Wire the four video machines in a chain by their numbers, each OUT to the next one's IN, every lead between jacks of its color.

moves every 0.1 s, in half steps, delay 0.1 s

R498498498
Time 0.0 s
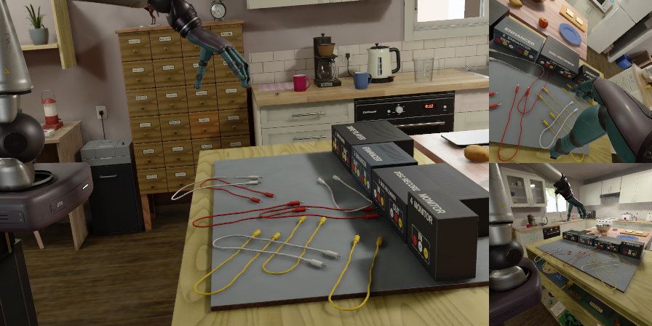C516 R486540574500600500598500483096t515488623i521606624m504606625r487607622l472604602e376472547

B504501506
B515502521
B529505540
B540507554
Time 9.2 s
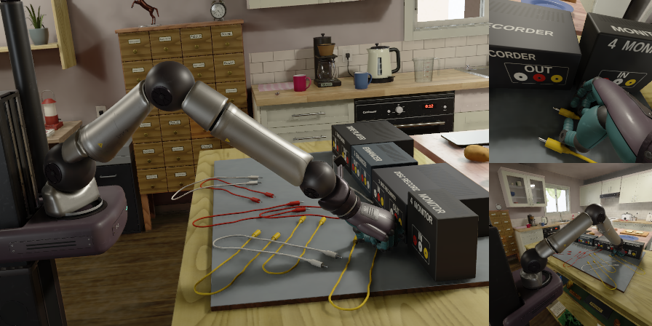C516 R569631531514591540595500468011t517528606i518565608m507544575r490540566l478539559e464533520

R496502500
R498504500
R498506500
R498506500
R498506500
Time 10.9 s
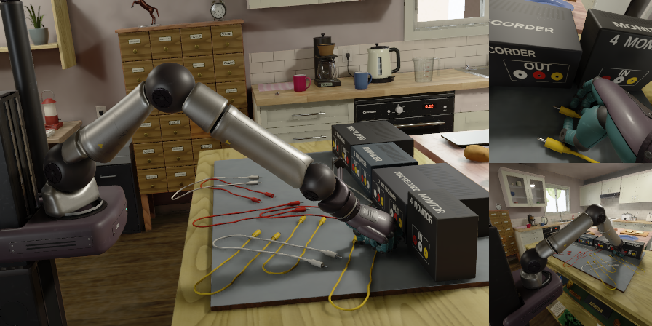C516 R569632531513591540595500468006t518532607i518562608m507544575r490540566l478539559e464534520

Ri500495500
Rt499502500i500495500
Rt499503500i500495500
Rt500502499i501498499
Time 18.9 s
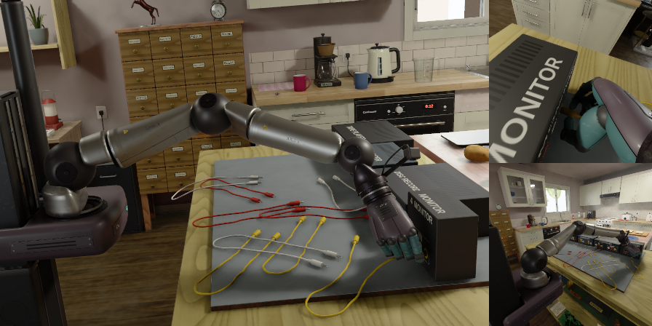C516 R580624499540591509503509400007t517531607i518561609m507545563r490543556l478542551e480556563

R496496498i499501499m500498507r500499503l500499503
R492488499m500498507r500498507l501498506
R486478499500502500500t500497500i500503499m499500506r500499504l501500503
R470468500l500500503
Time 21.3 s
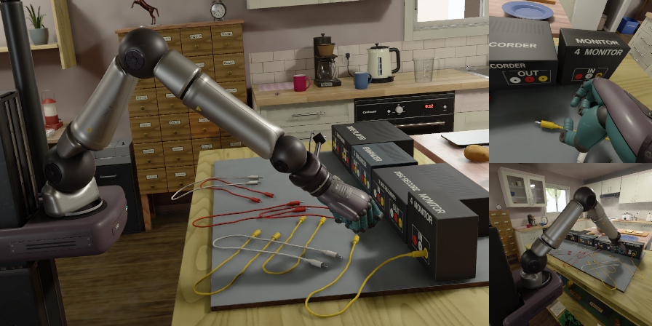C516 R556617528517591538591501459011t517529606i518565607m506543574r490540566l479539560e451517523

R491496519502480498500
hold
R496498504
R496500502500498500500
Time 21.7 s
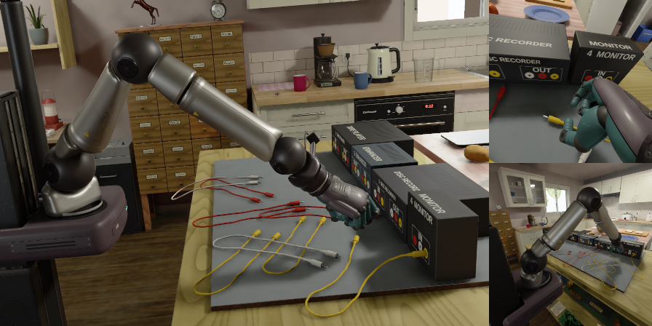C516 R555616530514590540594500467011t517529606i518565607m506543574r490540566l479539560e450518518

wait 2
R498498500
R500504502
R500516506
R503536514500498500500
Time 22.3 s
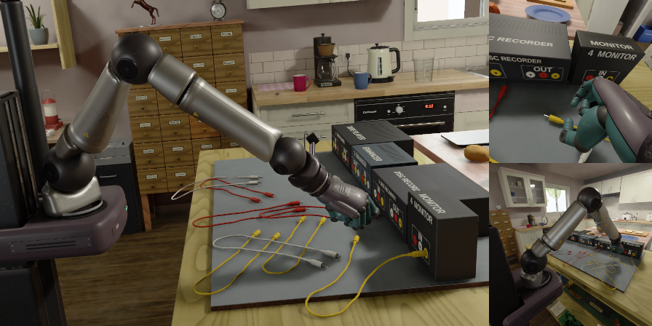C516 R555617531514590540595500467011t517529606i518565607m506543574r490540566l479539560e450519518

R504556522
R506568526t500505500i500496500
R506566524500498500500
R503554518i500495500
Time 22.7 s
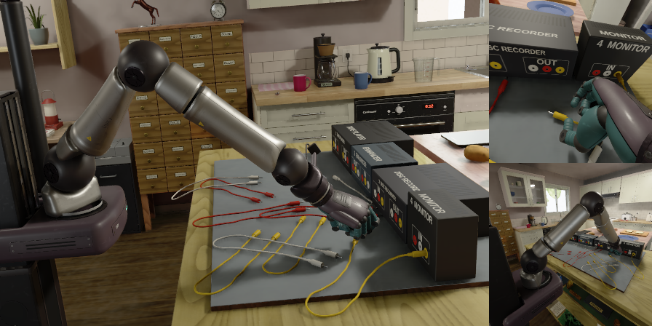C516 R556626534513591540595500468008t517531606i518564608m506543574r490540566l479539560e455525516

R501534510i500495500
R498518506t500501500i500495500
Rt500497500i500495500
R498504502t500498500i500499500
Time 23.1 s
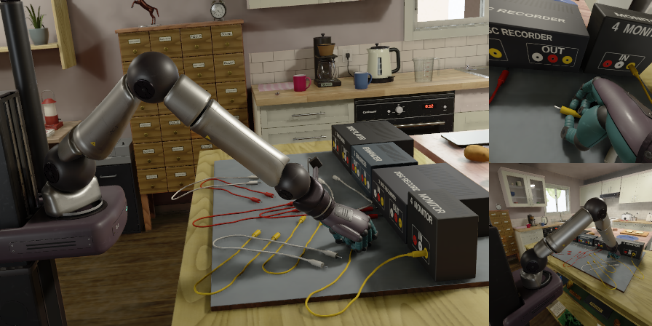C516 R557632536513591540595500469002t517534606i518559608m506543574r490540566l479539560e457527515

Rt501504498i501495497m500500499r500500499l500500499
Rt501511495i502491494m500500497r500500497l501500497
Rt502515493i503487492
Rt501513494m500500497r500500497l501501497
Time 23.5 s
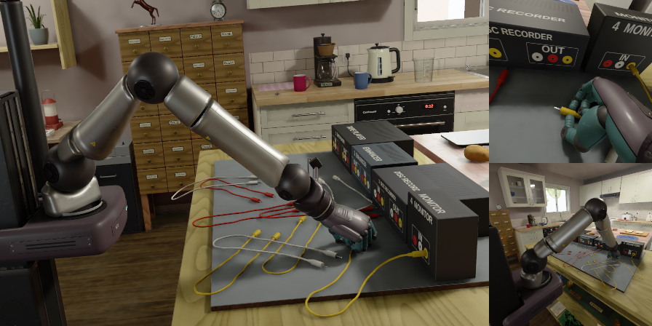C516 R557632536513591540595500469000t518535605i519556606m506543572r490540564l479539558e457528515

Rt501514494i502487493m500500497r500500497l501501497
R498500500m500500497
R498492500m500500497r500500497l500500498
R498480500i501487492m500500497l500500498
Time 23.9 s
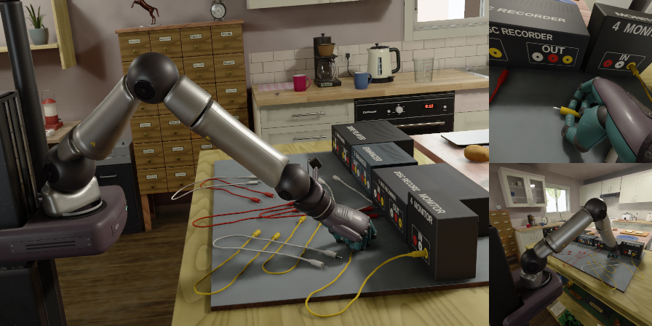C516 R557632536513591540595500469000t518535605i521556607m506543568r490540561l479540554e457527515

R500460500500504502500t502513492m500500497r500501497l500500498
R500442500500510504500t502509495i500491495m500500497l500501498
R502442502503522508500t502505497i501495497m500500497r500501498
R504448504503532510500m500501498r499501499l500501499
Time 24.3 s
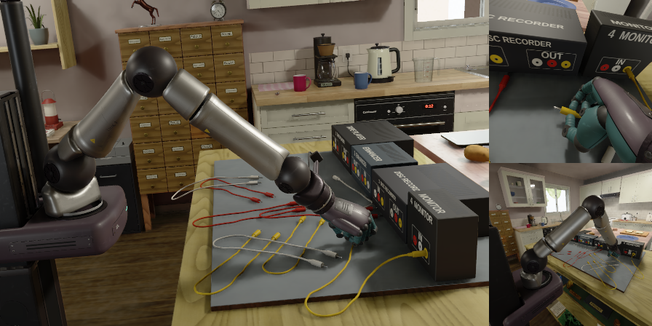C516 R557626536513591540594502466000t517535606i519556607m506544565r490541557l479540552e456521522

R506462504505542512500l500501499e515464637
R506472504505546512500t501506497i501494497m500501499r500501499
R508480503507548511500t501508496i501492496r500502499
R508486501507548511500t501509495i502491495
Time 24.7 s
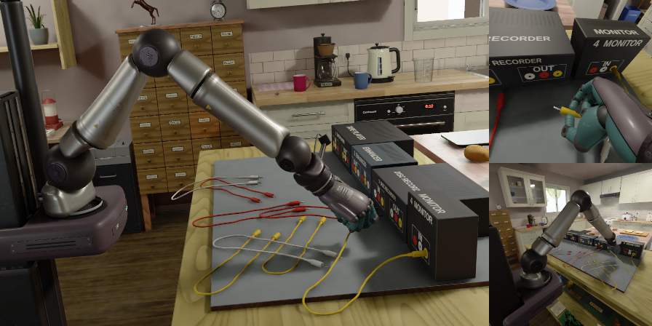C516 R558620536516590540583509445000t518535605i519556607m506545563r490542556l478542551e458517544

R508488501509548511500t501511494i502490494
R508492501509548511500t501510495i502491495
R508494501509548511500t501508496i501492496
R508496501511546511500t501505498i501495497
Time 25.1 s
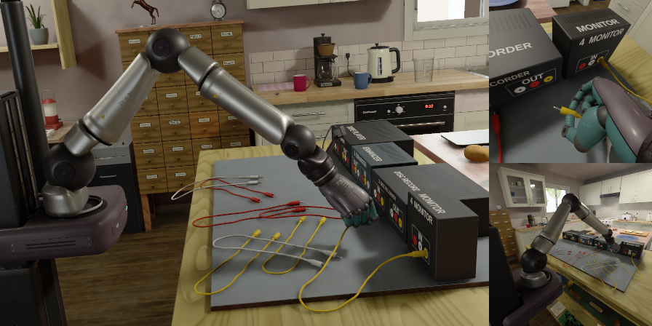C516 R560619537521590539564518425000t518535605i519556607m506545562r490543556l478542551e460520562

R508496501511546509500
R508496501513548509500
R510498503513548507500
R510502503515548507500
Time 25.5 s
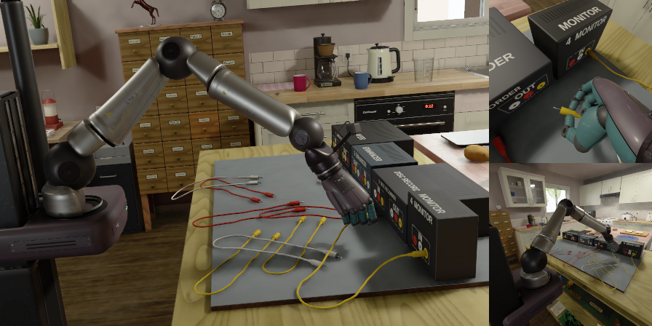C516 R562618537526588539541526412001t518535606i519556607m506545562r490543556l478542551e462526573

R514506503514546505500
R518510501512544505500
R524518500510536503500
R528526500508528501500
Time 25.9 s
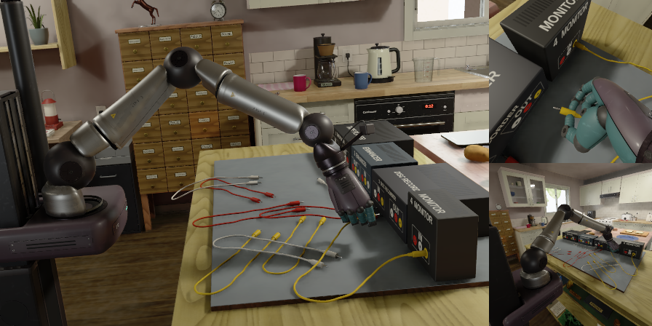C516 R565619538533586537515534407001t518535606i519556607m506545562r490543556l478542551e466533577

R528526500506518500500
R522524500
R512514499
hold
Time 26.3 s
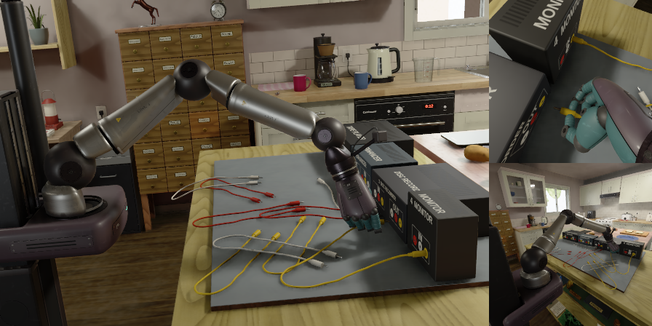C516 R570624538537586536506537407001t518535606i519556607m506545562r490543556l478542551e470539577

hold
hold
R504498500500502502500
R508496499500504502500
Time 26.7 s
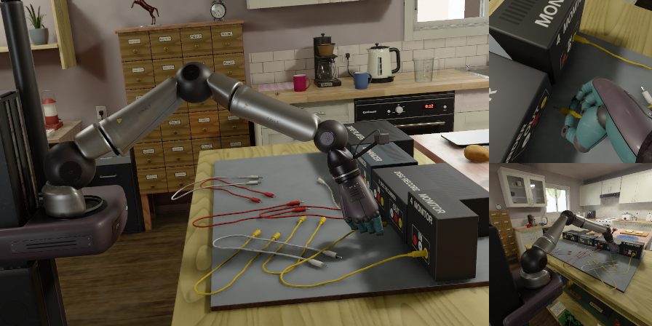C516 R570624538537585536505537407001t518535606i519556607m506545562r490543556l478542551e470539577

R512496499500506502500
R512496497500506502500
R514496497
R514496497
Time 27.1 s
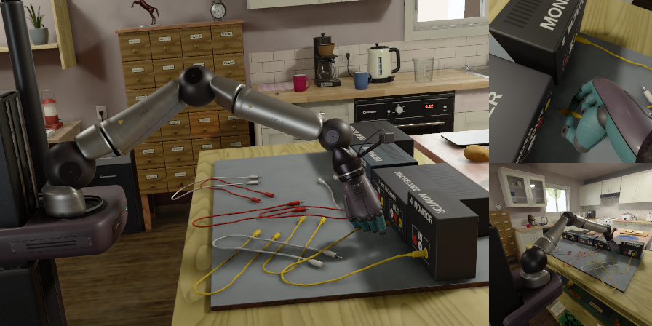C516 R573624539537586535502537407001t518535606i519556607m506545562r490543556l478542551e471542576

R514498499502502500500
R512498499
R512498499
R512498501500500500500
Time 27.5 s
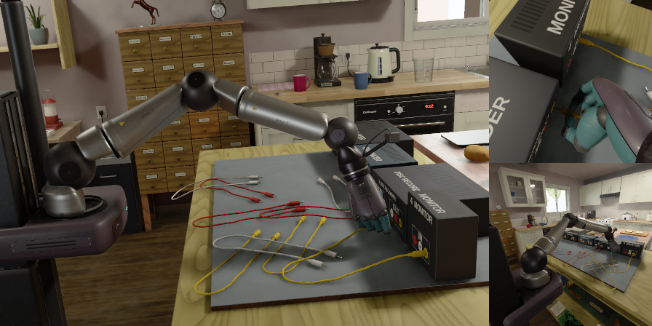C516 R575624539537586536501538407001t518535606i519556607m506545562r490543556l478542551e473544575

hold
hold
Rt501507497i501493497
Rt502509496i502492496
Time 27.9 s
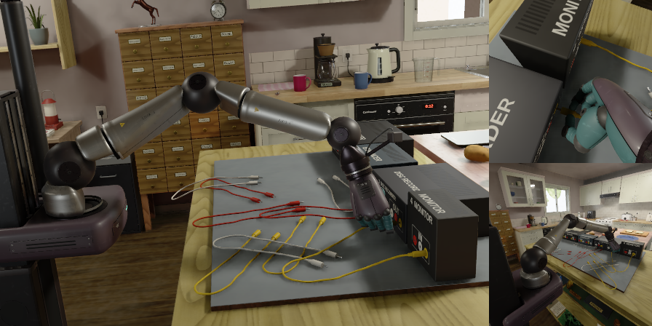C516 R576624539537586535501538407000t517535605i519556607m506545562r490543556l478542551e473545575

Rt502510495i502490495
Rt502511494i502489494
R502498500t503516491i503485490
R504496500t504519488i504482487
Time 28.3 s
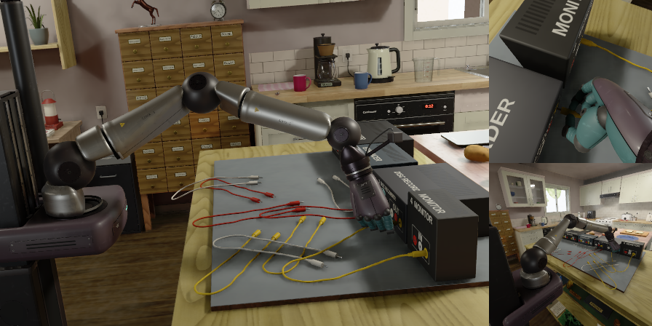C516 R576624539537586535501538407000t517536605i519556607m506545562r490543556l478542551e473545575

R508496501
R512496501t503520488i504480487
R512494503
R514494501
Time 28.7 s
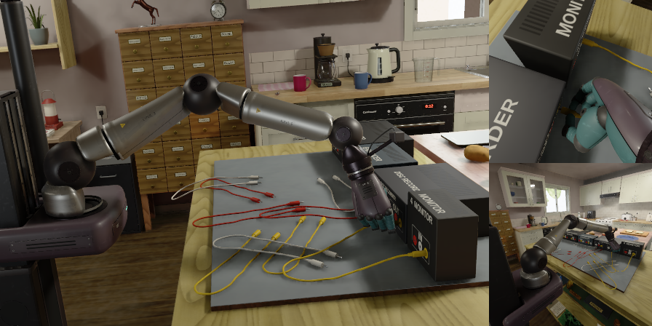C516 R577624539537586535501538407000t517536605i519556608m506545562r490543556l478542551e474547574

R516494501
R516494503
R514492505t505520487i505479485
R508492505
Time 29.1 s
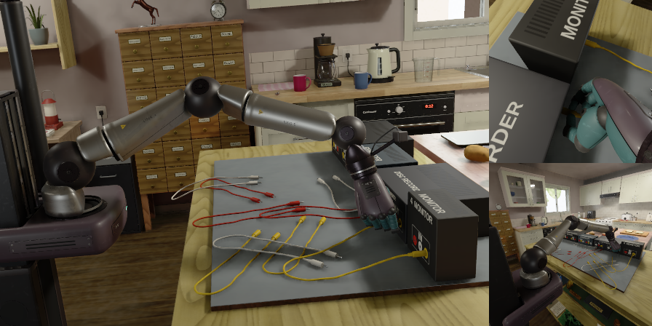C516 R579624539537586535500538407000t516537605i518557608m506545562r490543556l478542551e475548573

R509494507
R509496507
R508498505
R508496503
